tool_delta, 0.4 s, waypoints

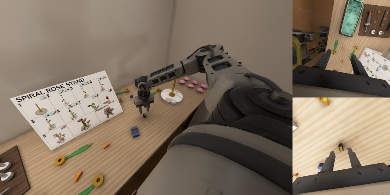R -13 485 412, 0 100 0, 92 0 39, 38. L -347 205 -20, 0 100 0, -71 0 71, 60. Base. Head -45 42. Camera 549, 0 67 74, 100 0 0

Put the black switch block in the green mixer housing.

R499499535500500497500 L500500500 B500500500 E500500
